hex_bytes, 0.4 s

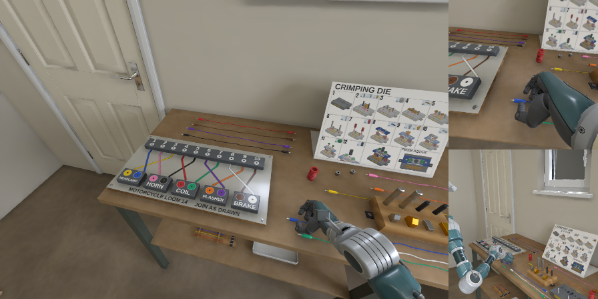R 222 564 282, -48 84 24, 45 0 89, 11, tips 18 29 107, 17 65 108, 6 44 75, -10 40 66, -22 39 60. Base. Camera 1432, 0 69 72, 100 0 0

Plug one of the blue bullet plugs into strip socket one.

7B68068D0800800800E1F800800800800800800800800800800800800800800800800800800
